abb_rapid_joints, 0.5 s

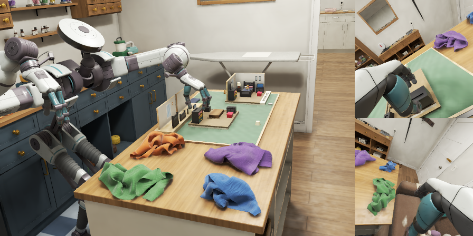R joints 133 99 -60 116 -97 93 -145, 523 -605 300, 1 1 -100, 93 -36 1, 119, tips 21 -14 152, 30 130 154, 6 130 155. L joints 136 49 -92 120 59 -82 79, 739 130 115, 5 0 -100, -99 -9 -5, 54, tips 21 -21 153, 34 -95 155, 9 -95 154. Torso joints 275. Base. Camera 1431 -1428 670, -43 83 -34, 90 44 -7
T_ROB_R: MoveAbsJ [132.9,99.2,-60.1,116.3,-97.1,92.7,-144.7], vmax, fine, tool0;
T_ROB_R: g_MoveTo 119.0;
T_ROB_R: Set_thumb [21.3,-13.6,151.9];
T_ROB_R: Set_index [29.9,129.6,153.6];
T_ROB_R: Set_middle [5.8,130.3,154.5];
T_ROB_L: MoveAbsJ [135.7,48.8,-92.0,120.5,58.7,-82.4,79.0], vmax, fine, tool0;
T_ROB_L: g_MoveTo 54.0;
T_ROB_L: Set_thumb [20.8,-20.8,153.1];
T_ROB_L: Set_index [33.6,-95.2,155.0];
T_ROB_L: Set_middle [8.7,-95.1,154.4];
Set_torso [275.1];
Set_base [0.0,0.0,0.0];

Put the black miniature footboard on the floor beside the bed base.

T_ROB_R: Set_thumb [21.2,-13.5,151.9];
T_ROB_R: Set_middle [5.7,130.2,154.5];
T_ROB_L: g_MoveTo 77.2;
T_ROB_L: Set_thumb [21.7,13.1,152.2];
T_ROB_L: Set_index [25.2,-128.5,153.4];
T_ROB_L: Set_middle [8.1,-53.9,99.4];
Set_base [0.0,-0.1,0.0];
